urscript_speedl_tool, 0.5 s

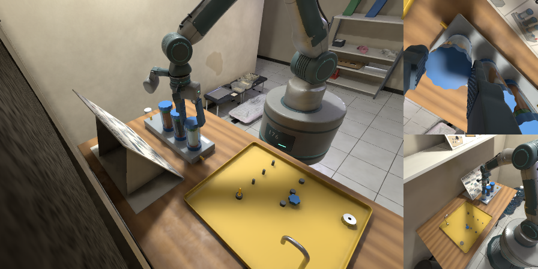R -78 411 582, 0 100 0, -93 0 37, 55. Base. Camera 569, -3 64 77, 100 4 0

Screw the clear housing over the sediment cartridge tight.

speedl(in_tool([-0.013, -0.002, 0.000, 0.00, -0.01, 0.50]), a=5)
rq_move(126)
set_base([0.000, 0.000, 0.000])
